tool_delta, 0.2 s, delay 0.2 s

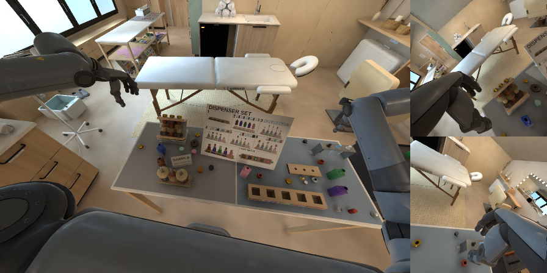R 576 441 398, 0 100 0, 64 0 77, 44, tips 17 16 123, 26 77 125, 6 77 125, -15 77 121. L -305 336 455, 0 100 -1, -25 -1 -97, 63, tips 17 -7 124, 27 -86 125, 6 -87 125, -16 -86 121. Base. Camera 1579, 0 79 61, 100 0 0

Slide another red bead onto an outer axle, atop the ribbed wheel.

R456515564500500535499t500500500i500499500m500500499r500500500 L500500500500500500501t500500500i500500500m500500500r500500500 B500500500
